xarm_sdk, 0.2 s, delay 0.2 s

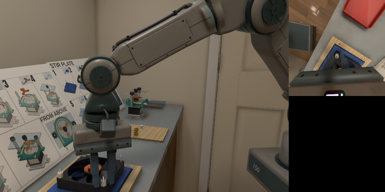R 647 134 58, -1 0 -100, 96 29 0, 21. Base. Camera 609 585 341, -10 -97 -22, -100 10 2
arm.set_servo_cartesian([646.7, 133.6, 58.2, -179.8, -0.2, 106.6])
arm.set_gripper_position(160)
base.move(0.0, 0.0, 0.0)

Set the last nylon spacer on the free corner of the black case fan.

arm.set_servo_cartesian([646.7, 133.1, 64.5, -179.8, -0.2, 106.7])
